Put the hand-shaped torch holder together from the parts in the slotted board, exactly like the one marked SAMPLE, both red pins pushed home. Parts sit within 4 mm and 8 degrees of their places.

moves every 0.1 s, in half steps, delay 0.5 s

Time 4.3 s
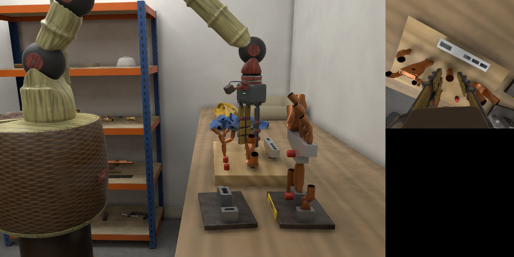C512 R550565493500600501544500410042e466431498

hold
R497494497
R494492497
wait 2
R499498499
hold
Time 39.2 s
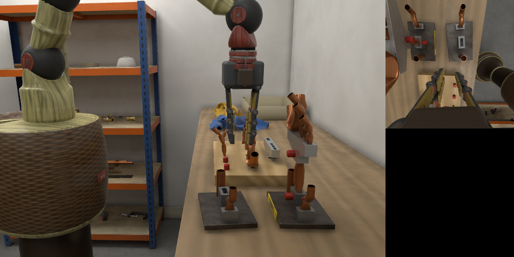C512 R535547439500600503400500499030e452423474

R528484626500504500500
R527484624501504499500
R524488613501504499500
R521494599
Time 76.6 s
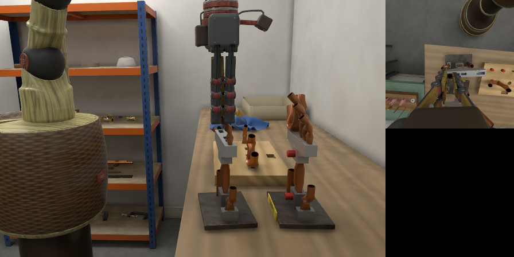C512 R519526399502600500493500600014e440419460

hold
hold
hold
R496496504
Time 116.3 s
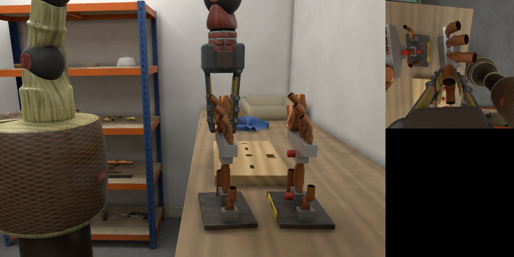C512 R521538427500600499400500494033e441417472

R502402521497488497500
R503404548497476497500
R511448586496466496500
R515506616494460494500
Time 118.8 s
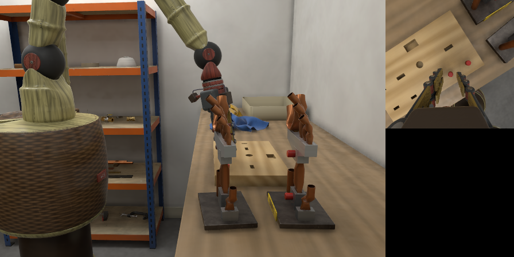C512 R529567477518598489445501417038e447420495

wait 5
R497506497
R497516497
R497522497
R499520499
R497510500
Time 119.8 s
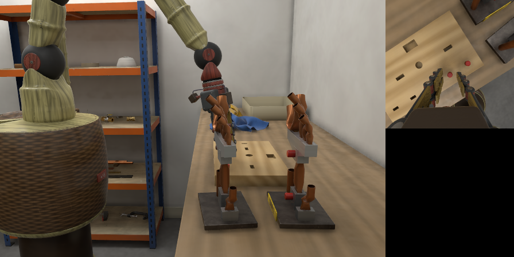C512 R529567477518598489445501417038e447420495

hold
hold
R499498499
R499498499500500500462
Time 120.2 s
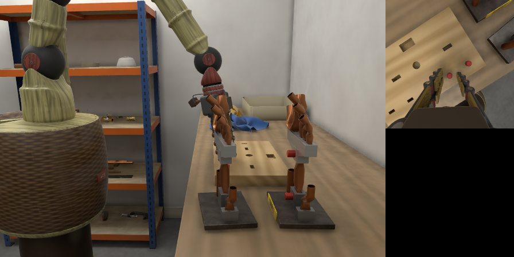C512 R528571477518598489445501417038e449422494

hold
hold
hold
hold
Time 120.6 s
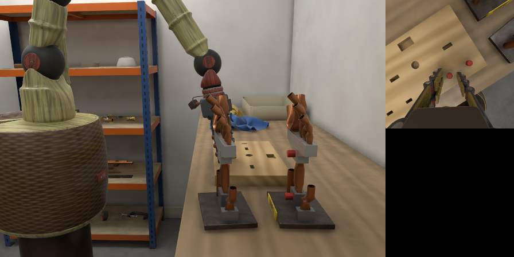C512 R528572477518598489445501417038e450423494

hold
hold
hold
hold
hold
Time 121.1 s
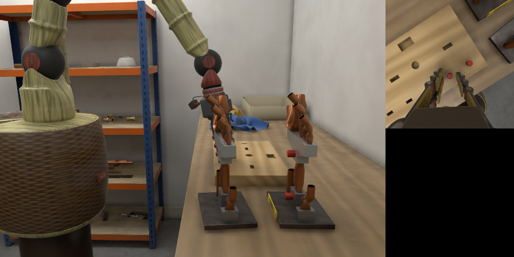C512 R528572477518598489445501417031e450423494

hold
hold
R497476497
R497452497
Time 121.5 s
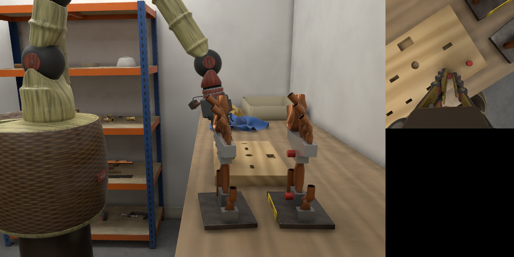C512 R528572477518598489445501417014e450423494

R499424499
R499408499501504501500
R499386499507516510500
R497372500516530518500
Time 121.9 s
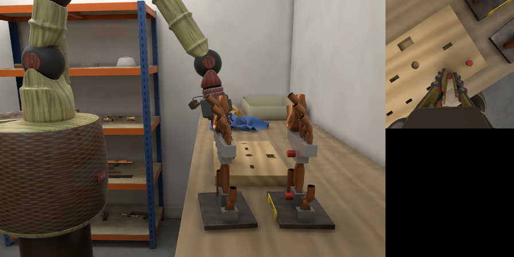C512 R528572477518598489445501417014e450423494

R497362500526540522500
R497364497531544525500
R493368490536546524500
R487384479538548521500
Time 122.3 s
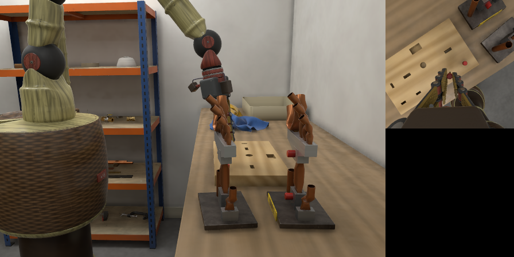C512 R528555477518598489443501418014e442416495

R471418452540548517500
R457456427541546512500
R453492414540546508500
R454516413540544505500
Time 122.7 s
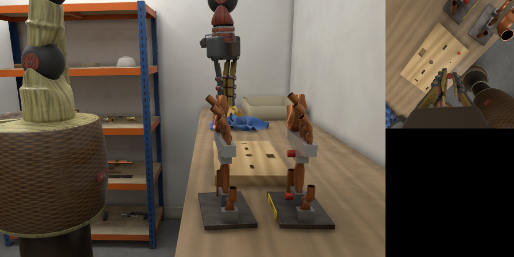C512 R528527477501600505421504438014e437409493

R457528418538544501500
R460528421537544497500
R458526425534544494500
R461524428531544491500
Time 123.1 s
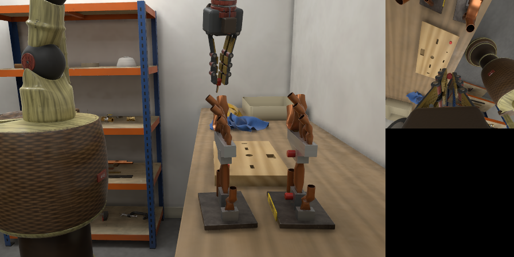C512 R522512466498594534405509470013e435407484

R463522430528542488500
R464522431525542486500
R465524432524542484500
R465524432522544483500
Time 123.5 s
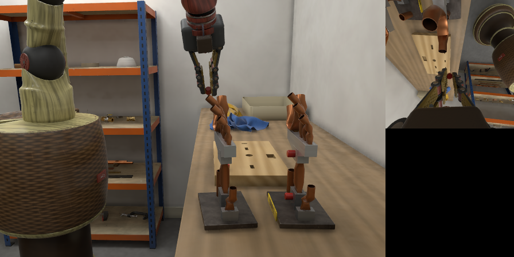C512 R513518448513581557401512505013e433412468

R468530435520544483500
R471538438517542480500
R477552449514542480500
R484566459511544480500
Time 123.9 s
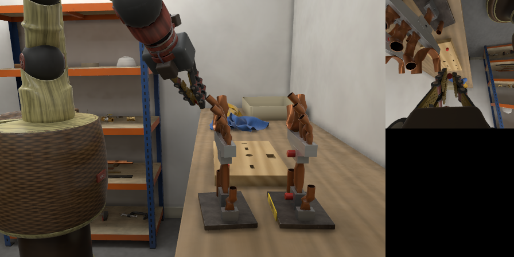C512 R506524432540565565409516539013e426416455

R493576473508544480500
R500584486508544480500
R507588496505544480500
R509594503503544483500
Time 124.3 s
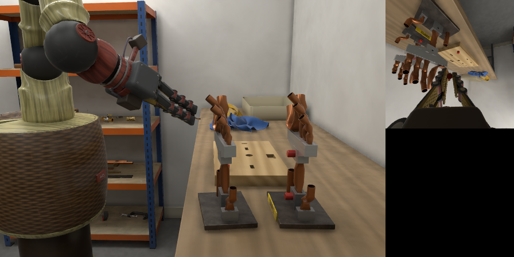C512 R499532417567548557429520567013e419422444

R509596503500544483500
R507596504498542484500
R506580503498532490500
R504556504499520493500
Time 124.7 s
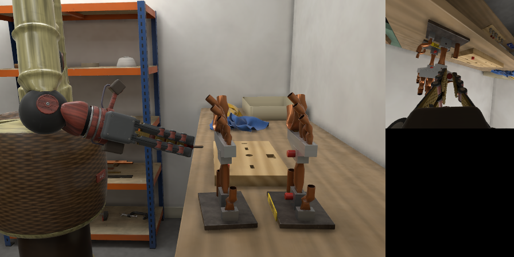C512 R498549411588533535457523587013e416433435

R501526504
hold
R499496504499500501500
hold
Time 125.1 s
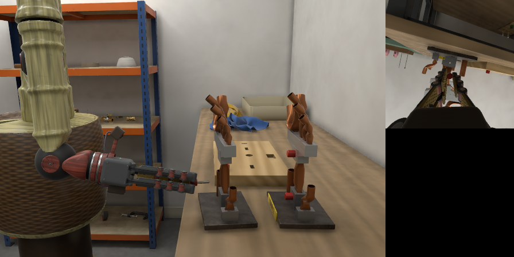C512 R500569411597522507488525596013e421451429

R501496504
hold
hold
hold
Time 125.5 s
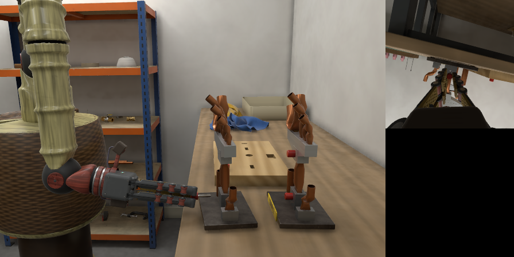C512 R500575411598519501494526596013e423459427

hold
hold
hold
R503498503
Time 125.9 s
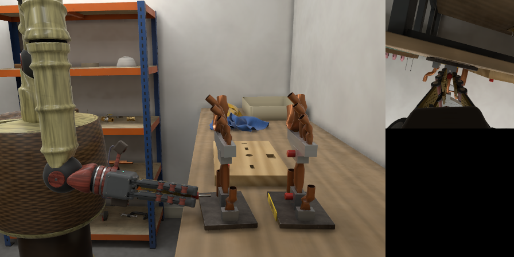C512 R501575411598520501494526596013e424459428

R507500501
R510500501
R510500504
R509500506501502499500
R509500503
R509498503
R509496503
R506496503
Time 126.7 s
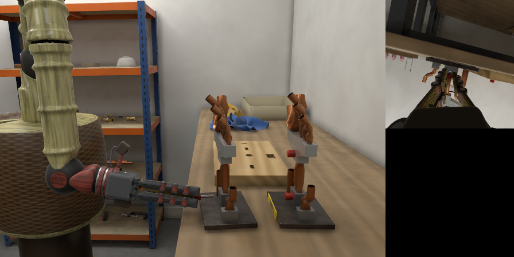C512 R502576411598520501494526596013e425460428

R506496503
R507496501
R507496501
R507496501
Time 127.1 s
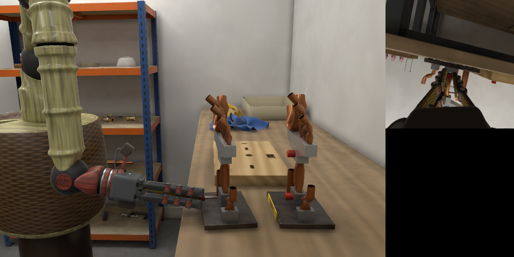C512 R504576411598519500495525597013e427461428

R509496503
R509496503
R509498503
R509498503
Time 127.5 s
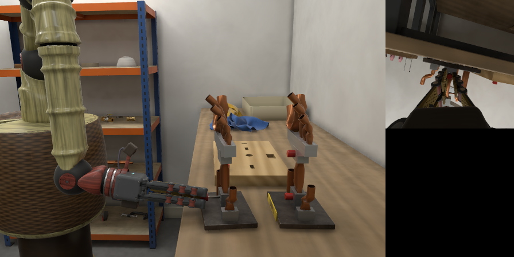C512 R506576411598519500495525597013e428461429

R509498503
R509496503
R509496503
R509496503
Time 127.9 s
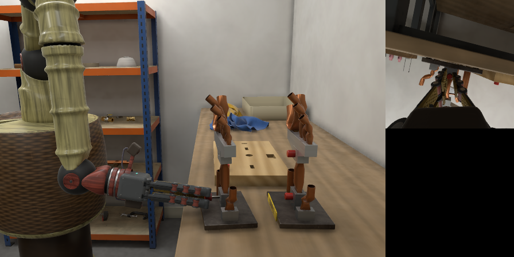C512 R508576411598519500495526597013e429461429

R507496501
R506496503
R504496501
hold
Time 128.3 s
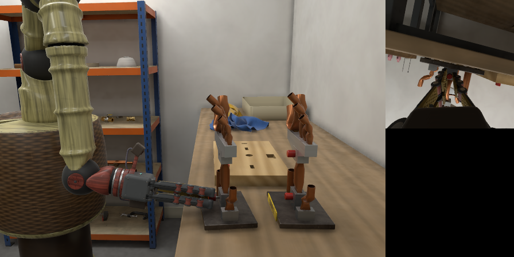C512 R511576412598519500495526597013e431461430

R501496501
R504496501
hold
hold
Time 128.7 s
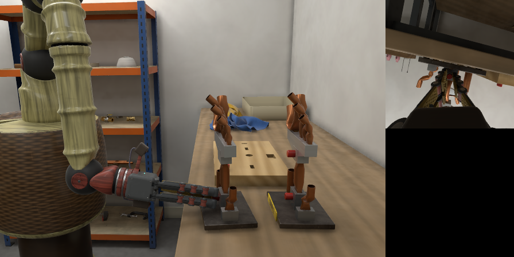C512 R512576412598519500495525597013e432461431

R500496503
hold
hold
hold
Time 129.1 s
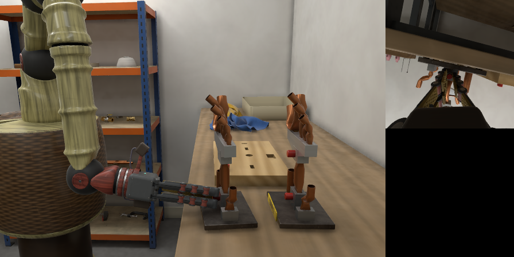C512 R513576412598519500495525597013e432461431

R499496501
hold
hold
hold
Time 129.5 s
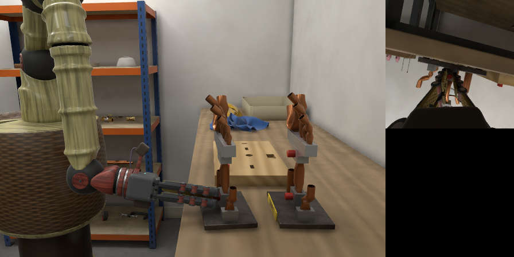C512 R513576412598519500495525597013e432461431

R497496503500500500510
R497496503500500500507
hold
hold
R500496503
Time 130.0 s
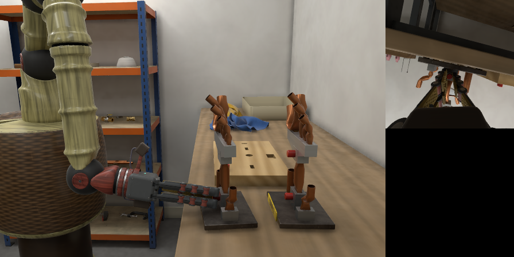C512 R513576412598519500495525597013e432461431

hold
hold
hold
hold
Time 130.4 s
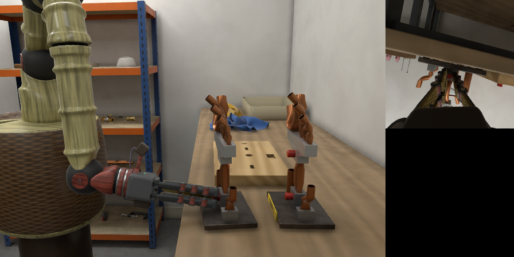C512 R512576412598519500495525597017e432461431

hold
R499496504
R497496506
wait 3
R494480503500500500514
R487460502499496501500
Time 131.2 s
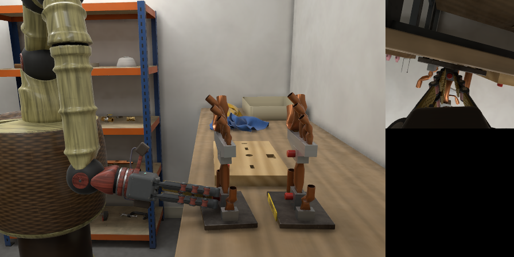C512 R513576412598519500495525597021e432461431

R475432503496484501500
R463412503493470504500
R456400502490460507500
R453400505489454509500
